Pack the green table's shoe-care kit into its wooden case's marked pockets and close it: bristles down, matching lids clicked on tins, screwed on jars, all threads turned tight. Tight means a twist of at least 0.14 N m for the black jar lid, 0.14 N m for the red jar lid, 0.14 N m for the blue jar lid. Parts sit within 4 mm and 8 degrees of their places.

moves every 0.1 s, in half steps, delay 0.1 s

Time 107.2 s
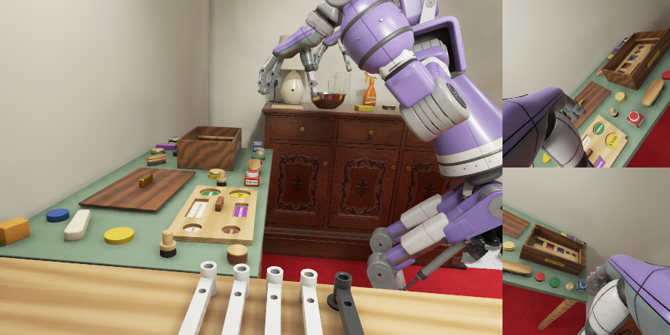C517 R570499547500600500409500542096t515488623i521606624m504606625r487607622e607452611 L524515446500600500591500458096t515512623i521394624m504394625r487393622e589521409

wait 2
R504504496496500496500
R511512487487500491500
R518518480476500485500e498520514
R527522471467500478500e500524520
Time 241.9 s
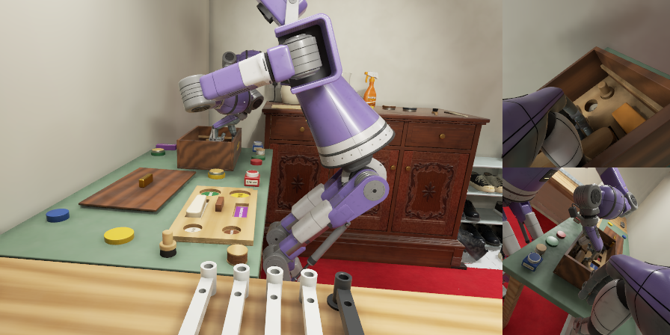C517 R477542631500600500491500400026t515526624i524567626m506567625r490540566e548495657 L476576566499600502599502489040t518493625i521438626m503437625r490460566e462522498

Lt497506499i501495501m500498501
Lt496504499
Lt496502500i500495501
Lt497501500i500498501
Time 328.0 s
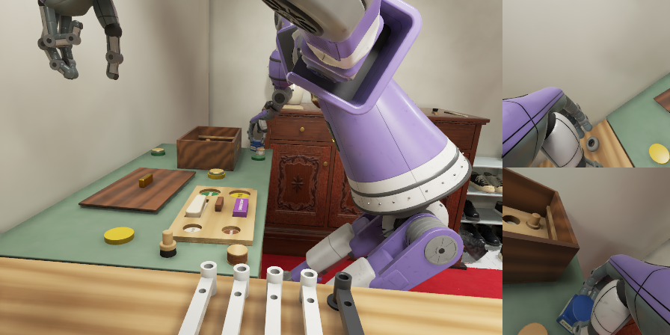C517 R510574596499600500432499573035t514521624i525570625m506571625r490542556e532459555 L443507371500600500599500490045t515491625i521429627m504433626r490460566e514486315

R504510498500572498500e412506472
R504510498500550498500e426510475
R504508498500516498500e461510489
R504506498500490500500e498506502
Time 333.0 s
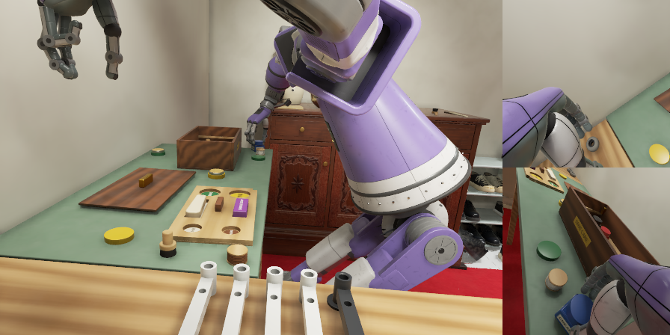C517 R511574596500600500425500434046t515516624i524577626m506577625r490540566e536477562 L443507371500600500599500490045t515491625i521429627m504433626r490460566e514486315

Rt499504500i500494500m500495500
Ri500494500m500495500
Rt500499500i500499500m500495500
Rt501509499i499495499m500497499r500500499
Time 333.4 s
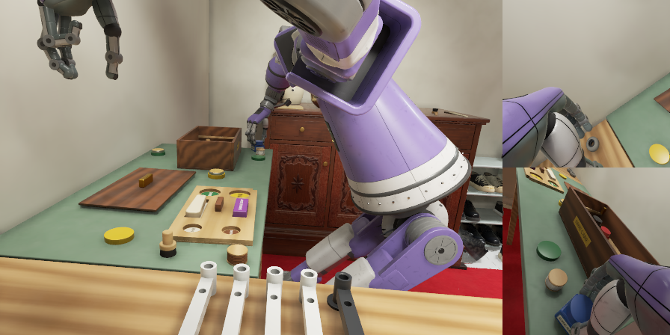C517 R511574596500600500425500434039t515518624i524572626m506572625r490540566e536477562 L443507371500600500599500490045t515491625i521429627m504433626r490460566e514486315

Rt502521496i499491498m500493498r500500497
Rt502526494i499489497m500492497
Rt502523494m500491496r500500497
R500494500t502525494i498486497m500488496r500500497
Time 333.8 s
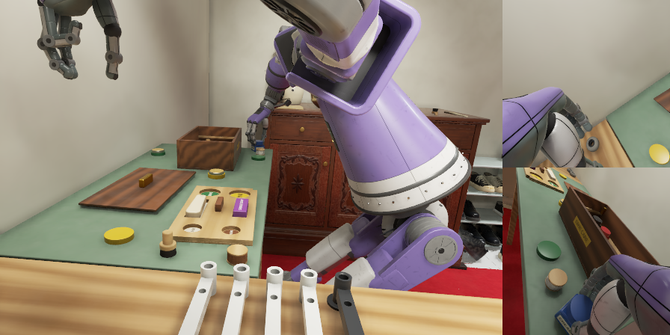C517 R511574596500600500425500434036t515520624i524572626m506571625r490540564e536477562 L443507371500600500599500490045t515491625i521429627m504433626r490460566e514486315

R500468500
R500438500t502525493i498485497r500500497
R500412498t502526492m500488496
R496398494498502500500t502528492i498485496m500487496r500501497
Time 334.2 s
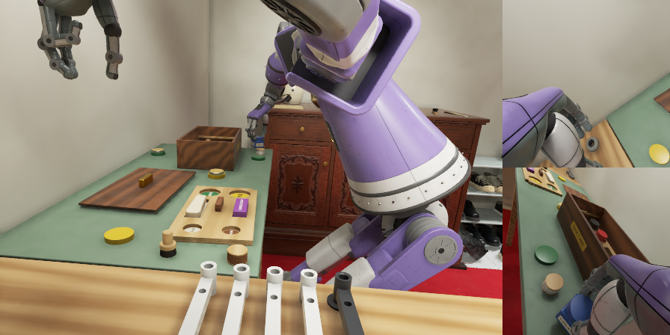C517 R511568596500600500425500434035t515520624i524571626m506570625r490540560e535472560 L443507371500600500599500490045t515491625i521429627m504433626r490460566e514486315

R481402487500512500500
R466416478500524500500r500501498
R454442469502546502500
R448468465502566502500e489426449
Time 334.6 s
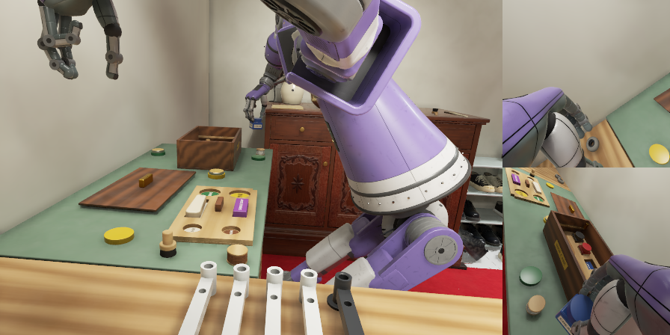C517 R506546592500600501417500444035t515521624i524571626m506570625r490541557e532452551 L443507371500600500599500490045t515491625i521429627m504433626r490460566e514486315

R441484460502576504500t503528492r500501499e488432447
R433492456502578504500e496438446
R431498452504578504500e535450460
R431500454504576504500e569468479
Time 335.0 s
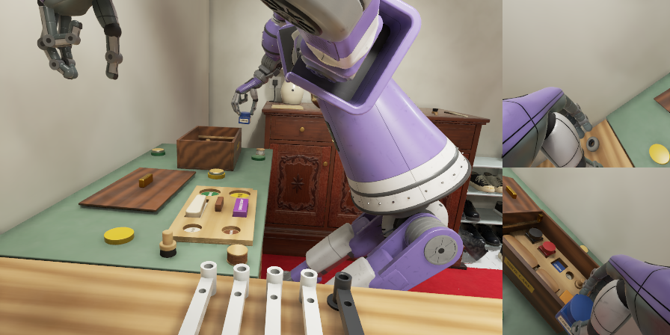C517 R495543586499600503401499488035t515521624i524571626m506570625r490542556e531442543 L443507371500600500599500490045t515491625i521429627m504433626r490460566e514486315

R445498462502560502500e578492501
R464500472502542500500
R470500478502534500500
R470500478500532500500e593574550
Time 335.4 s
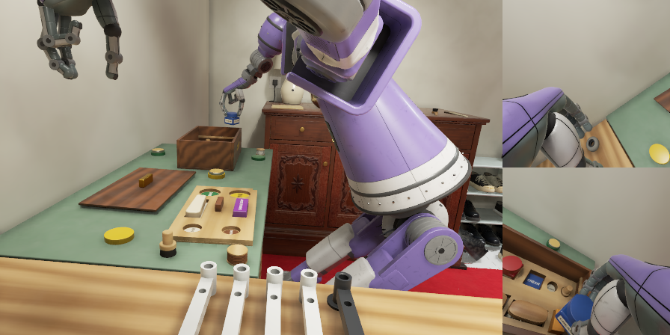C517 R483544578500600506405498532035t515521624i524571626m506570625r490543556e546440542 L443507371500600500599500490045t515491625i521429627m504433626r490460566e514486315

R464498476502536498500e539562542
R446500470506554498500e487558543
R435500462506566498500
R441502464506566500500
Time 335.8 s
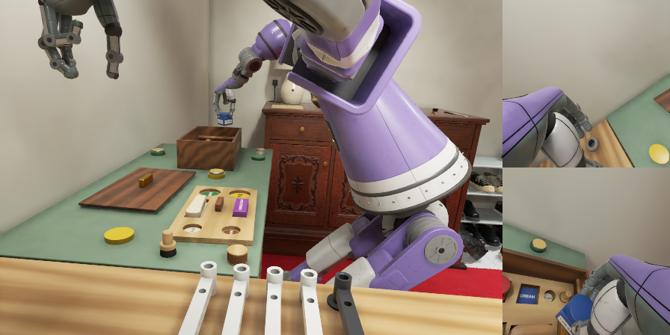C517 R473544571503600507423498563035t515521624i524571626m506570625r490543556e553457554 L443507371500600500599500490045t515491625i521429627m504433626r490460566e514486315

R454506471506556500500
R460512475504550500500e428584533
R471516482502546498500e431566521
R477518487502540498500e428516499
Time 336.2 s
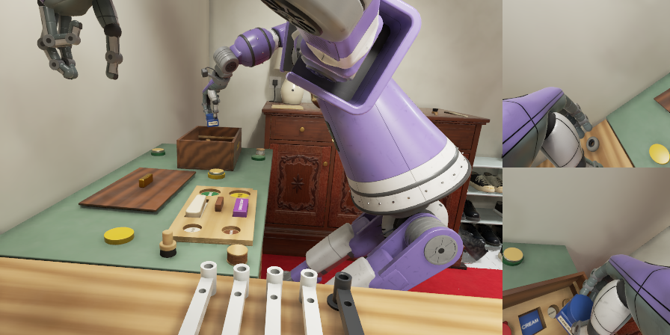C517 R464545565507600507454497589035t515521624i524571626m506570625r490543556e539473561 L443507371500600500599500490045t515491625i521429627m504433626r490460566e514486315

R477524485504530500500
R475538482502516500500
R479550483
R487556491
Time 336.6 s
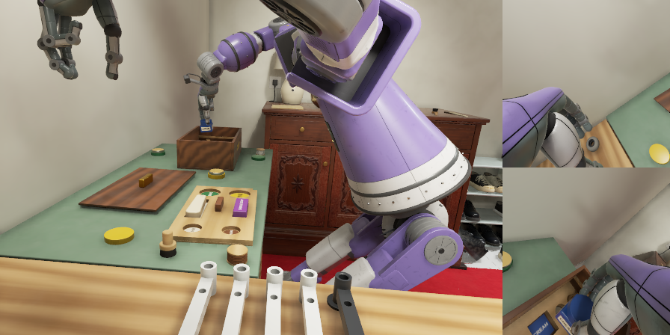C517 R460550563509599507471495596035t515521624i524571626m506570625r490543556e527471559 L443507371500600500599500490045t515491625i521429627m504433626r490460566e514486315

R494556496
R498552498
R500544498t504528492r500501500
R500522500
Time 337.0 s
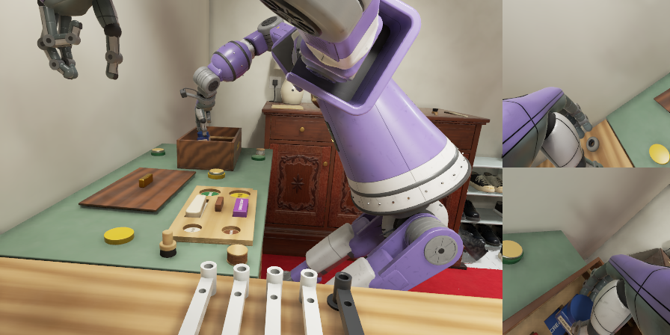C517 R458562561509599507471496596035t515521624i524571626m506570625r490543556e519473557 L443507371500600500599500490045t515491625i521429627m504433626r490460566e514486315

hold
R500500500
hold
hold
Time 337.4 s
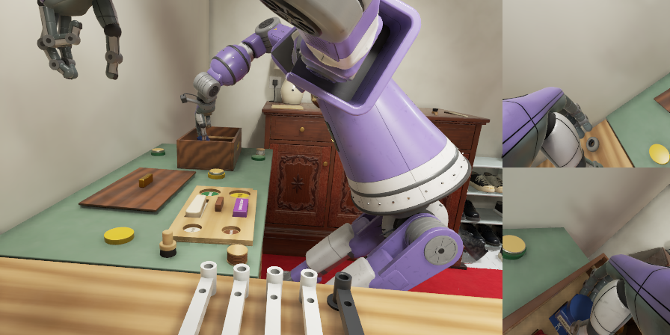C517 R458565561509599507471496595035t516520624i524571626m506570625r490543556e518474557 L443507371500600500599500490045t515491625i521429627m504433626r490460566e514486315

R502504500496502500500
R504510500492502501500
R502512500
R500510500
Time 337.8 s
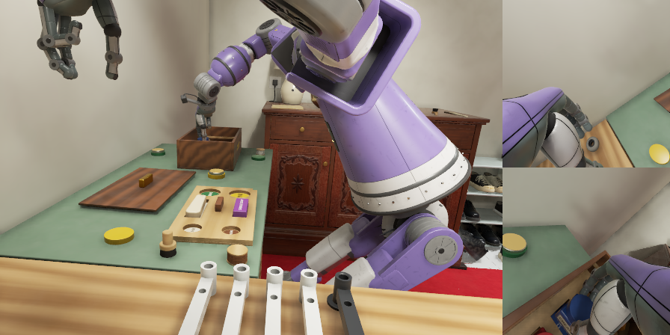C517 R458567561508600504471499596035t516520624i524571626m506570625r490543556e519475558 L443507371500600500599500490045t515491625i521429627m504433626r490460566e514486315

R498506498
R498502498
R496500496
R496500496
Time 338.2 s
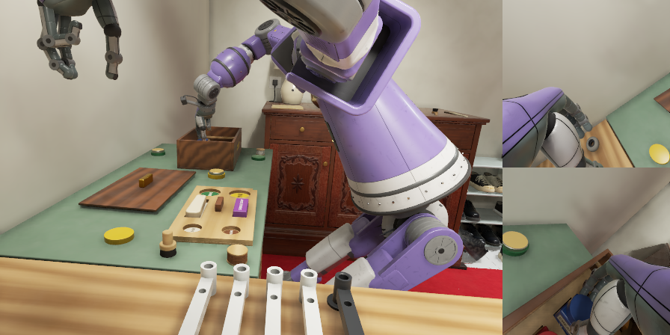C517 R458568561508600503471499596035t516520624i524571626m506570625r490543556e518475557 L443507371500600500599500490045t515491625i521429627m504433626r490460566e514486315

R496502496
R498504498
R502506500498500502500
R504506502494500504500t501528492
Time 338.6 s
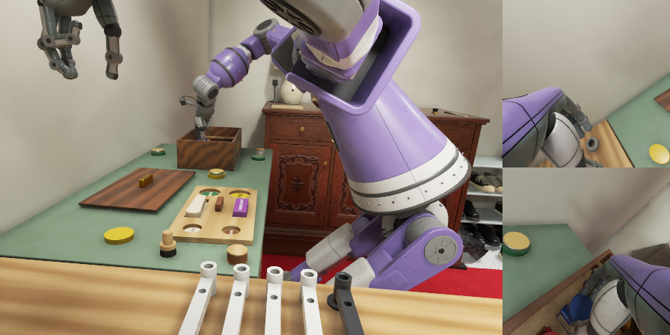C517 R457569560508600503472499596035t516520624i524571626m506570625r490543556e517475557 L443507371500600500599500490045t515491625i521429627m504433626r490460566e514486315

R506504504492500507500
R506502506493500509500
R506500506493500509500
R506502506493500509500
